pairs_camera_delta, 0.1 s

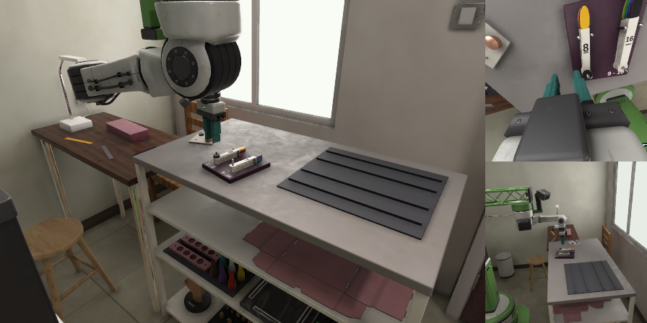R -101 -83 1045, 1 90 44, 66 32 -68, 30. Base. Camera 1321, -1 -90 -44

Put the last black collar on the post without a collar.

position x=-15 y=-23 z=+45 rotation rx=+0.0 ry=-0.4 rz=-0.2 | base forward=+0 left=+0 turn_left=+0.0
